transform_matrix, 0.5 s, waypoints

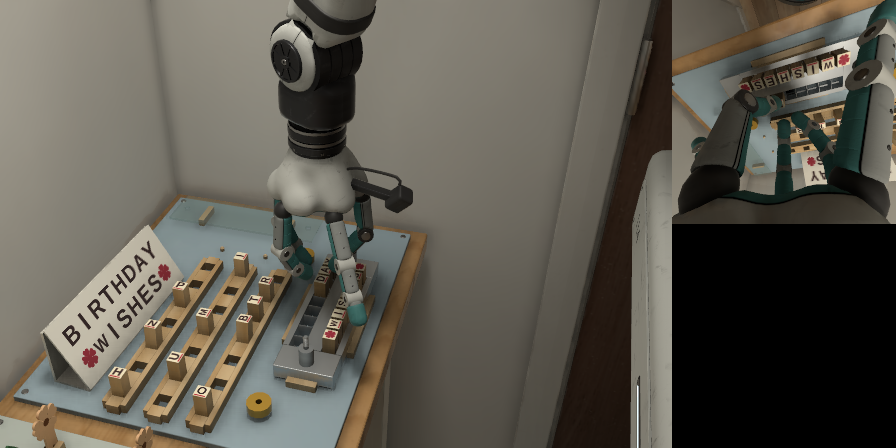R 466 -207 70, 0 0 -100, 93 37 0, 20, tips 0 -18 146, 109 -35 133, 10 15 146, -11 15 147, -111 -36 131. Base. Camera 234 445 597, 25 -78 -57, -95 -31 0
matrix: -0.369 0.930 0.003 0.466 0.930 0.369 0.002 -0.207 0.001 0.004 -1.000 0.070; gripper: 0.020; thumb: 0.000 -0.018 0.146; index: 0.109 -0.035 0.133; middle: 0.010 0.015 0.146; ring: -0.011 0.015 0.147; little: -0.111 -0.036 0.131
base: 0.000 0.000 0.000

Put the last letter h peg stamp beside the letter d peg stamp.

matrix: 0.255 0.967 0.000 0.529 0.967 -0.255 -0.003 -0.126 -0.003 0.001 -1.000 0.084; gripper: 0.021; index: 0.113 -0.037 0.128; middle: 0.010 0.015 0.147; little: -0.114 -0.037 0.128
base: 0.000 0.000 0.001
